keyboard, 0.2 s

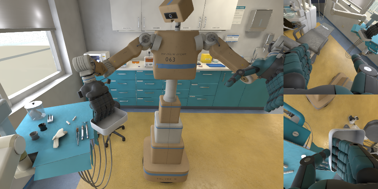R -211 410 585, 23 96 -15, 76 -27 -58, 0, tips 0 -14 180, 43 9 183, 14 9 183, -14 9 183, -43 9 183. L 456 248 503, -63 63 -45, -72 -25 65, 146, tips 0 87 180, 43 -84 184, 14 -84 184, -14 -84 184, -43 -84 184. Camera 490, 0 45 89, 100 0 0

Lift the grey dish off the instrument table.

R> d38 r1 s27 e3 L> a32 f16 s30 k4 e3 j1
